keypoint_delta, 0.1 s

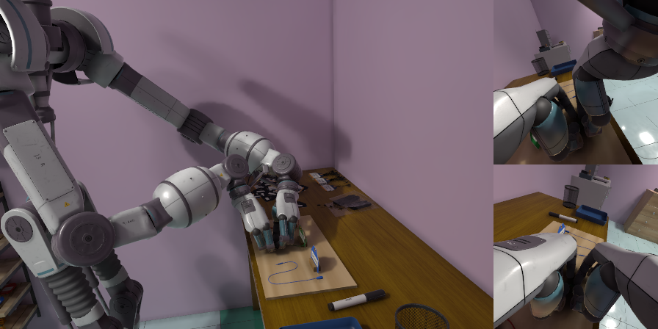R 23 526 903, 27 95 13, 12 10 -99, 0, tips 23 48 134, 28 68 136, 9 56 79. L 48 526 903, -27 94 -22, -21 16 96, 1, tips 24 -43 132, 27 -75 135, 9 -53 91. Base. Camera 535, -2 28 96, 100 8 0

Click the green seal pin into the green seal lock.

R501501500t502510495i501492495m500500500 L500501500498502507501500495t501506502i500499500m500499502 B500500500
